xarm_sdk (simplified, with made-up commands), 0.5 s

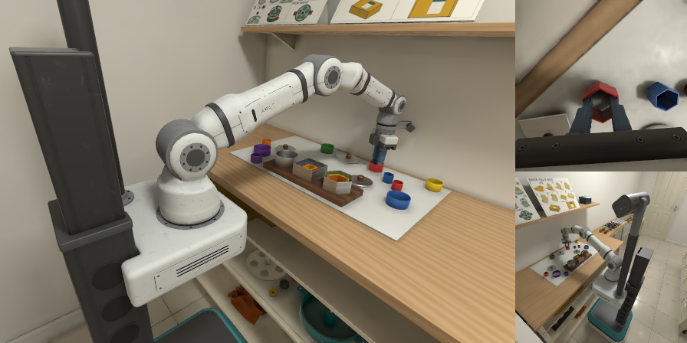R 782 -109 39, 0 0 -100, -57 -82 0, 24. Base. Camera -187 -531 433, 59 68 -43, 77 -64 4
arm.set_servo_cartesian([782.0, -109.2, 38.8, 179.7, 0.0, -34.7])
arm.set_gripper_position(186)
base.move(0.0, 0.0, 0.0)

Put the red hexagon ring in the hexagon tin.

arm.set_servo_cartesian([717.5, -113.0, 105.2, 179.8, -0.2, -33.5])
arm.set_gripper_position(212)
